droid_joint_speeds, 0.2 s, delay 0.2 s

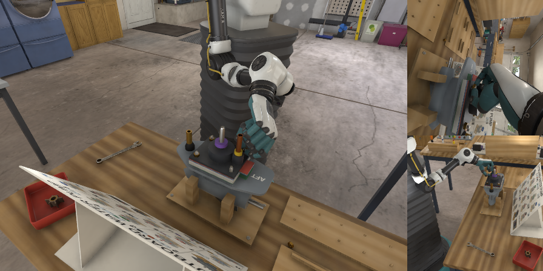R joints 6 -1 100 -41 -66 -11, 463 -357 199, -2 -71 -70, 100 -3 0, 1, tips 18 35 106, 18 58 107, 6 43 70, -10 40 62, -21 40 56. Torso joints 450. Base. Camera 781 -631 562, -70 38 -61, 47 88 1

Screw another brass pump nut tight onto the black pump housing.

[0.04, -0.01, -0.05, -0.03, -0.07, 0.08, 0.99, -0.006, -0.046, 0.023, -0.008, 0.053, 0.025, 0.000, 0.000, 0.013, 0.001, -0.001, 0.006, 0.000, 0.000, 0.000, 0.000, 0.000, 0.000, 0.00]
